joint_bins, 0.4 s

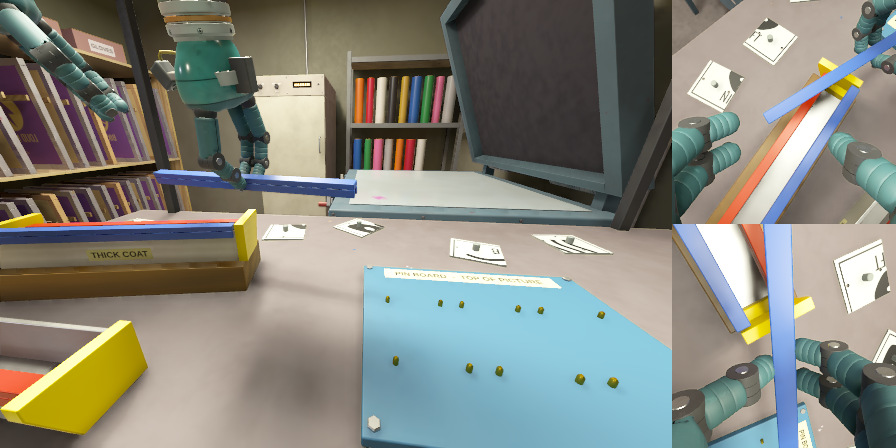R joints 109 11 -72 62 -103 89 -90, 532 125 166, 30 -3 -95, 91 -30 30, 9, tips 0 -13 145, 12 13 146, -12 13 146. L joints 62 70 -17 94 -87 89 -110, 542 295 254, 37 -42 -83, -80 -60 -5, 60, tips 0 39 145, 12 -38 147, -12 -38 146. Torso joints 474. Base. Head 0 20. Camera 201 0 216, 94 0 -34, 0 -100 0

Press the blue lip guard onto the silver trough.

128 128 128 128 128 128 127 0 128 128 128 128 128 128 128 128 128 129 128 128 127 128 128 128 122 128 128 128 128 128 128 128 128 128 128 103 178 144 128 128
